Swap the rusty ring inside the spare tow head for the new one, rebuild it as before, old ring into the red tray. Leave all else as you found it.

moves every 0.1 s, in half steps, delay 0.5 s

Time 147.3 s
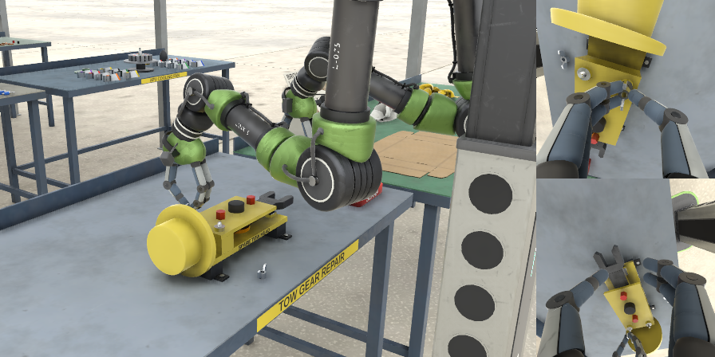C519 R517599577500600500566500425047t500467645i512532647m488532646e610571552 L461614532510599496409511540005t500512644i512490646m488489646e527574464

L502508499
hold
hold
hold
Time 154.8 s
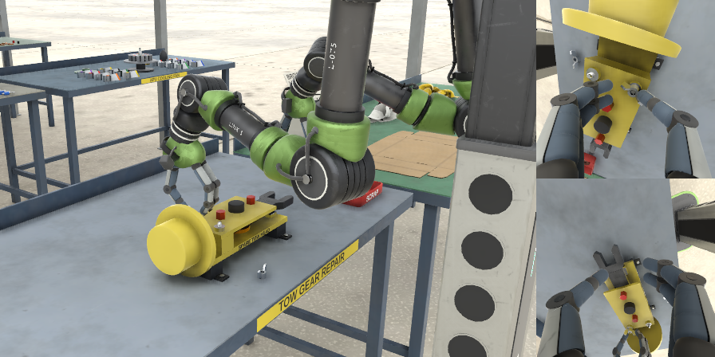C519 R517599577500600500566500425047t500467645i512532647m488532646e610571552 L465615533519598492410521539036t500528645i512474646m488475646e525573466

L517500477t500494499
Lt500492499
Lt500490499
Lt500488498
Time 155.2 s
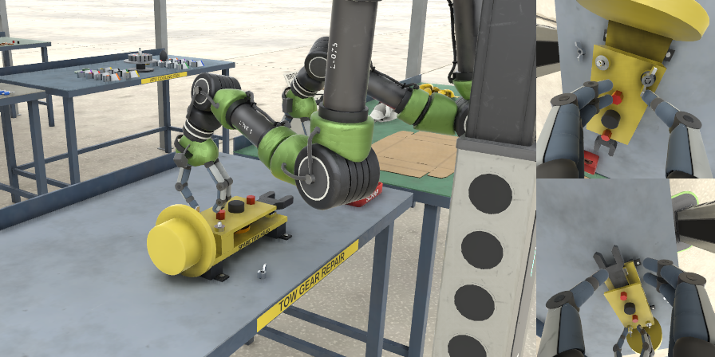C519 R518599577500600500566500425047t500467645i512532647m488532646e610571552 L470614533519598492410520539040t500532646i512474646m488475646e527574464

Lt500487498
Lt500486497
Lt500485497
Lt500484496
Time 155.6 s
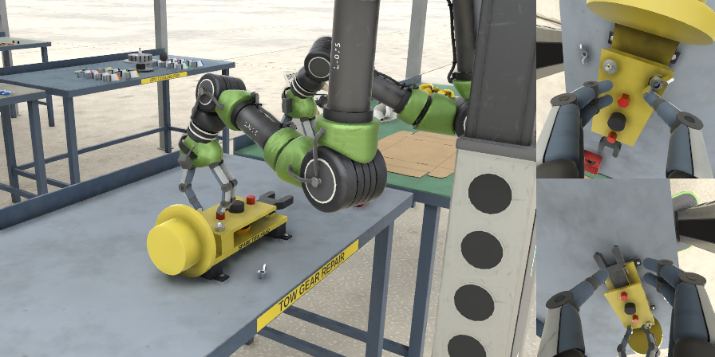C519 R517599578500600500566500425047t500467645i512532647m488532646e610571552 L472614532519598493410520539042t500534647i512474646m488475646e529574462

Lt500483496
Lt500482496
Lt500482496
Lt500483496
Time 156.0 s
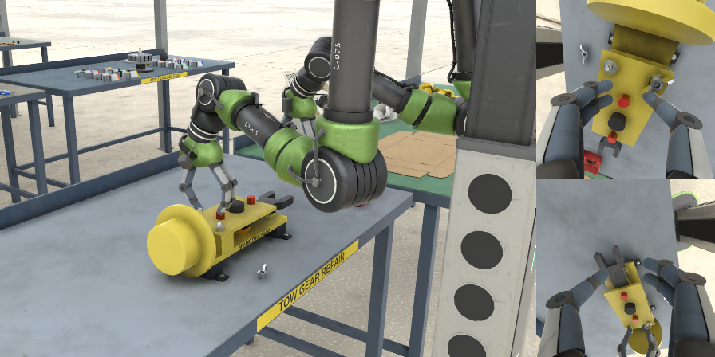C519 R517599578500600500566500425047t500467645i512532647m488532646e610571552 L472614532519598493410520540041t500533646i512474646m488475646e529574462

Lt500483496
hold
hold
Lt500486496
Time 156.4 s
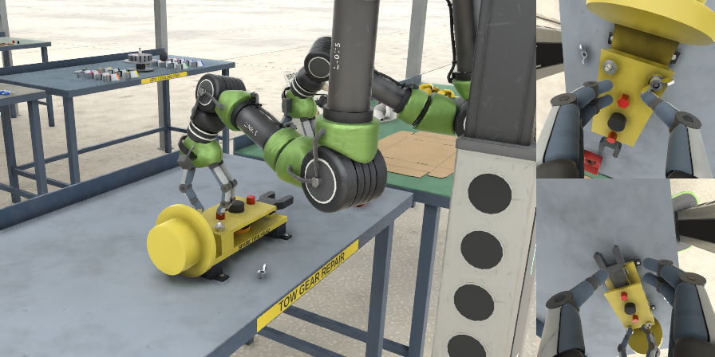C519 R517599578500600500566500425047t500467645i512532647m488532646e610571552 L472614532519598493410520540037t500529646i512474646m488475646e529574462

L504500491t500489497i500503500m500502500
L493498500t500495499i500501500m500501500
L481496511t500493498i500504499m500504499
L474484515t500490497i500506499m500506499
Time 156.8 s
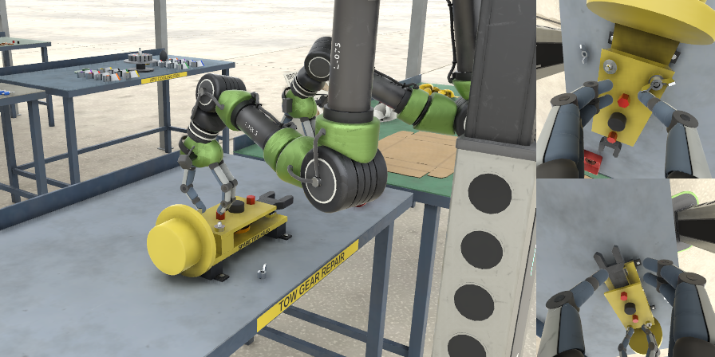C519 R518599578500600500566500425047t500467645i512532647m488532646e610571552 L472614532519598493410520540033t500525646i512474646m488475646e529574462

L473470518t500489496i500508498m500508498
L490462506t500492498i500507499
L510462494501498502500t500507502i500498501m500498501
L544474468502498503500
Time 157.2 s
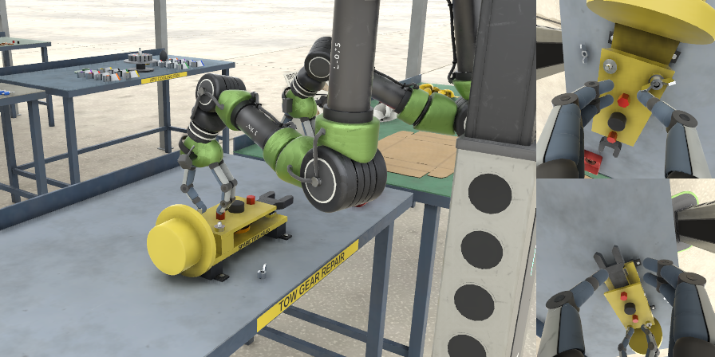C519 R518599578500600500566500425047t500467645i512532647m488532646e610571552 L471614532519598492410521539030t500523645i512476646m488476646e528574463

L573490447504498507500
L604502424503498510500m500498501
L621512410504498511500t500501501
L623530409504496511500
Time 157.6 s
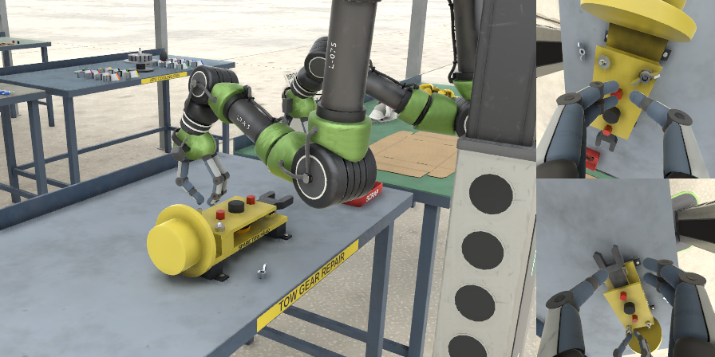C519 R517599577500600500566500425048t500467645i512532647m488532646e610571552 L469609534519598492410521539014t500514643i512483645m488483645e526573466

L609552417503496510500
L581582440
L550604462502500503500
L526602481
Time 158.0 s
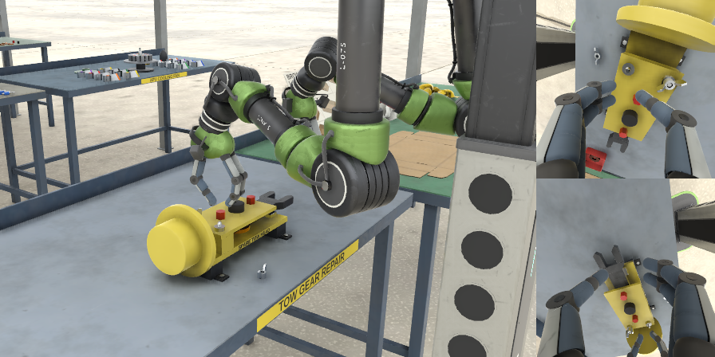C519 R518599577500600500566500425048t500467645i512532647m488532646e610571552 L482609524514599494409516538027t500523645i512479646m488479646e536572451

L511586491
L504554495
L502528499
hold
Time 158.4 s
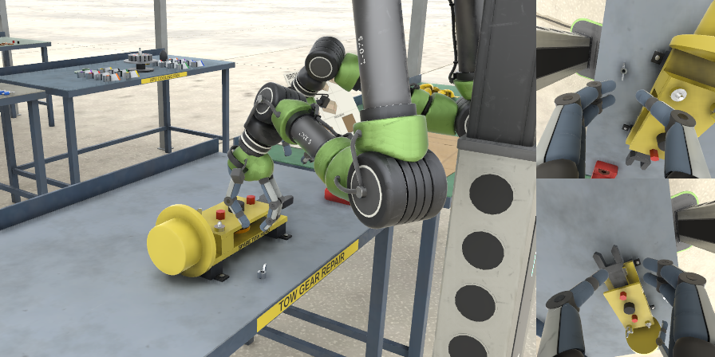C519 R518599577500600500566500425048t500467645i512532647m488532646e610571552 L497619513510599496408511537027t500523646i512479646m488479647e543567431

hold
hold
hold
hold
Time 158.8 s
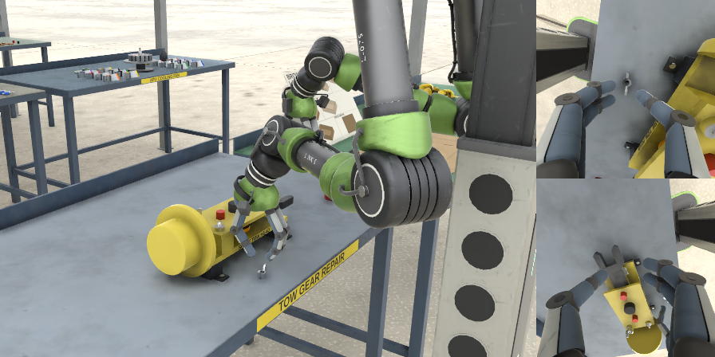C519 R518599577500600500566500425048t500467645i512532647m488532646e610571552 L498631512510599496408511537027t500523646i512479646m488479647e543566429

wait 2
L502510499
L499522498
L499534498
L500540500
L500540500
L502534499
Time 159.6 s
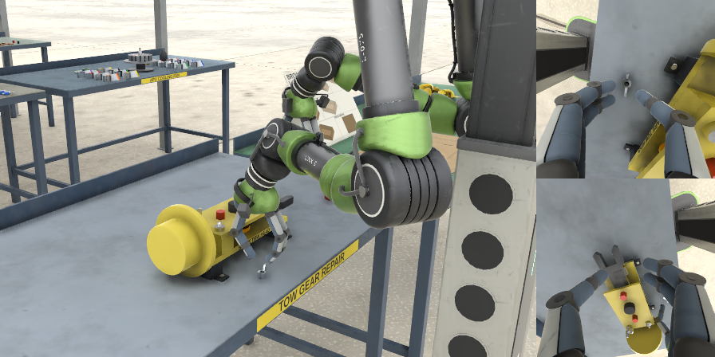C519 R518599577500600500566500425048t500467645i512532647m488532646e610571552 L498631512510599496408511537027t500523646i512479646m488479647e543566429

L502524499
hold
hold
hold
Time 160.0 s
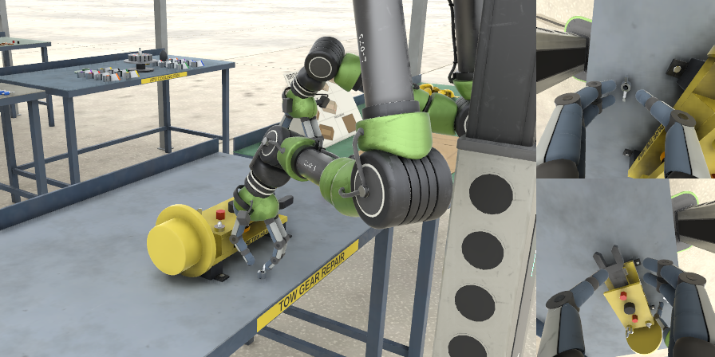C519 R518599577500600500566500425048t500467645i512532647m488532646e610571552 L498636512510599496408511537027t500523646i512479646m488479647e543566430

Lt500496500i500504500m500504500
Lt500495500m500505500
Li500504500m500505500
Lt500495500i500504500m500505500
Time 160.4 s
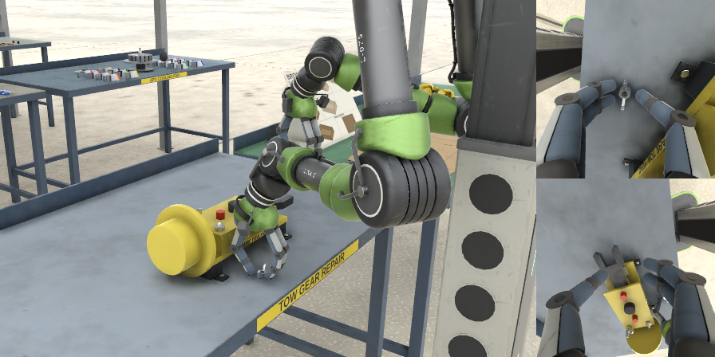C519 R518599577500600500566500425048t500467645i512532647m488532646e610571552 L498640512510599496408510537026t500522645i512479646m488479647e543566430

Lt500495500i500504500m500505500
Lt500495500i500504500m500505500
Lt500495500i500505500m500505500
L500500500t500495500i500504500m500505500
